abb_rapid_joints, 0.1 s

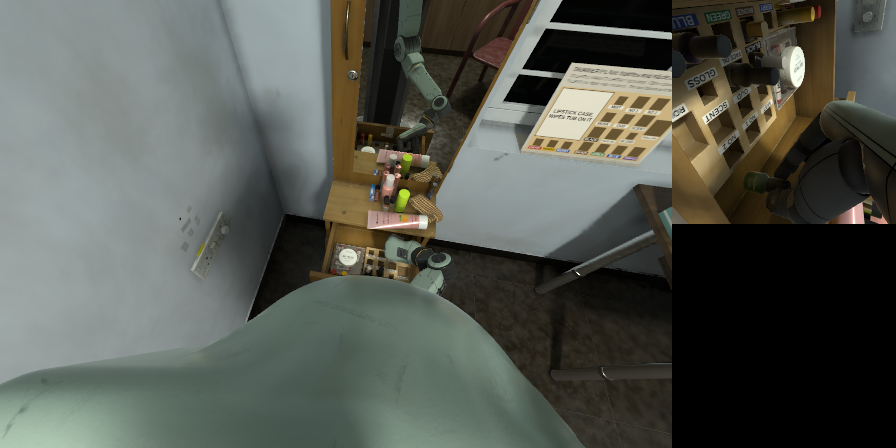R joints 29 7 76 52 -73 -154, 597 -99 91, 74 -5 -67, -6 99 -14, 3, tips 19 41 149, 22 71 151, 8 54 76, -14 51 68. Torso joints 591. Base. Camera 95 16 1005, 50 13 -86, 25 -97 0
MoveAbsJ [29.2,7.2,75.7,51.9,-73.2,-153.6], vmax, fine, tool0;
g_MoveTo 3.0;
Set_thumb [19.3,40.7,148.6];
Set_index [21.9,71.4,150.5];
Set_middle [7.9,54.3,75.7];
Set_ring [-13.7,50.7,67.7];
Set_torso [590.7];
Set_base [0.0,0.0,0.0];

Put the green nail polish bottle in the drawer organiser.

MoveAbsJ [25.8,0.3,86.4,46.8,-63.4,-138.5], vmax, fine, tool0;
g_MoveTo 0.0;
Set_thumb [21.1,52.8,144.9];
Set_index [23.5,59.5,146.5];
Set_middle [7.9,53.7,76.4];
Set_ring [-13.7,50.7,67.6];
